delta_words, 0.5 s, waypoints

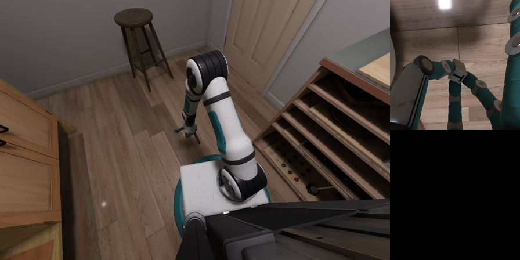R -35 872 466, 0 100 0, 48 0 88, 14, tips 0 -15 146, 95 -31 143, 9 14 147, -8 11 145, -93 -30 144. Base. Head -10 60. Camera 1117, 0 87 50, 100 0 0

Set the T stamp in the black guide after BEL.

R right 48 up 60 near 22 ccw 15 close 14t500509495i500500500m495490495r503497498l501500501 B500500500 E499500
